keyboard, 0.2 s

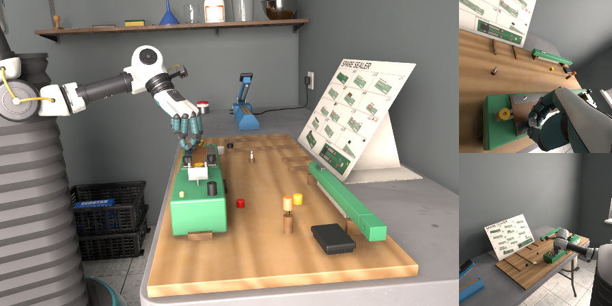R -114 224 904, -1 100 1, 79 1 -61, 8, tips 13 35 123, 23 60 125, 5 55 124, -10 42 57, -22 41 52. Base. Camera 315, -1 27 96, 100 5 0

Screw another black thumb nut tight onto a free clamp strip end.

> e24 x8 thumb -7 -21 10 index 3 14 6 middle 0 8 4 ring 0 1 -1 little 0 1 -1
